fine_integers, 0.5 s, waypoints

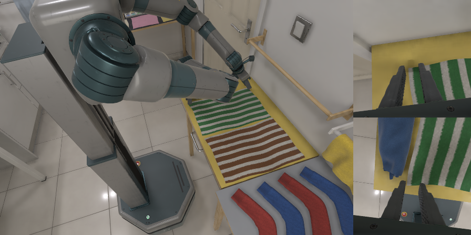R 370 201 796, 0 -1 -100, -1 -100 1, 28. L 751 184 793, 50 0 -87, -1 -100 0, 28. Base. Camera 132 -585 1641, 12 63 -77, 95 -30 -9
36975,20056,79607,31338,-191,72,2813,75061,18447,79279,30346,-142,8120,2800,0,0,0

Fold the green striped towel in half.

37019,20070,77220,31395,-71,19,2813,75538,18342,77599,30327,-159,8173,2800,2,3,2
